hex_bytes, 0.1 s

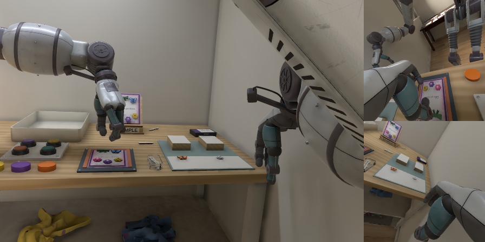R 225 228 634, 0 100 1, 9 -1 100, 79, tips 22 8 153, 30 108 154, 6 108 154. L -195 218 762, 1 100 -1, -62 1 79, 27, tips 24 -25 134, 24 -92 136, 9 -54 93. Base. Camera 279, 1 20 98, 100 -7 0

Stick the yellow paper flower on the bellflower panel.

80080080080080080053E80080080080080080080080080085D8B77BA7F57FE65CB147FA80880F7FE7F9811800800800800800800
